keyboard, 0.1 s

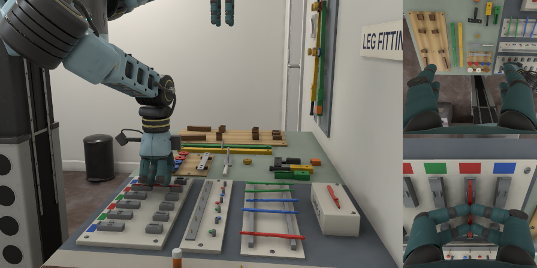R -99 311 808, 0 100 0, 13 0 99, 0, tips 19 -7 109, 19 8 109, -19 7 109, -19 -7 109. L 59 -66 1084, 0 100 0, -13 0 -99, 112, tips 19 66 131, 19 -66 131, -19 -66 131, -19 66 131. Base. Camera 316, 0 23 97, 100 1 0

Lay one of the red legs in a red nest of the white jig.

R> thumb 0 -2 1 index 0 1 0 middle 0 2 -1 ring 0 -2 -1
